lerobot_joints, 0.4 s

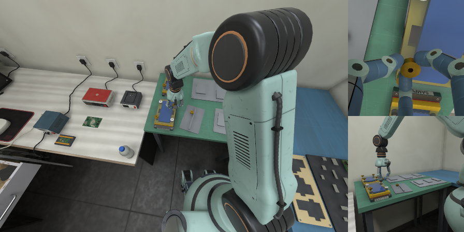R joints -24 30 101 -5 42 -35, 445 202 908, 0 0 -100, 47 88 0, 18, tips 0 -12 145, 16 10 146, -17 9 146. Torso joints 271. Base. Camera 39 210 1503, 49 0 -87, -1 -100 0
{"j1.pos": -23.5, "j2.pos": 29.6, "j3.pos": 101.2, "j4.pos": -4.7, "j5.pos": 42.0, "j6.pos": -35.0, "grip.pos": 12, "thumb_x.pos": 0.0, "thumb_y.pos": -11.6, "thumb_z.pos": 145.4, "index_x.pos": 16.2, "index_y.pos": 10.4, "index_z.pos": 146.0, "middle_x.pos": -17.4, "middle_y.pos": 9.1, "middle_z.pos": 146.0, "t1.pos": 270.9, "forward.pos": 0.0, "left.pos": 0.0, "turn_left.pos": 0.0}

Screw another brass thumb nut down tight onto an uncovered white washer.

{"j1.pos": -25.7, "j2.pos": 32.5, "j3.pos": 95.4, "j4.pos": -5.3, "j5.pos": 44.8, "j6.pos": -81.7, "grip.pos": 2, "thumb_x.pos": 0.0, "thumb_y.pos": -1.5, "thumb_z.pos": 139.5, "index_x.pos": 1.2, "index_y.pos": 1.4, "index_z.pos": 138.0, "middle_x.pos": 0.6, "middle_y.pos": 2.1, "middle_z.pos": 137.0, "t1.pos": 270.9, "forward.pos": 0.0, "left.pos": 0.0, "turn_left.pos": 0.0}
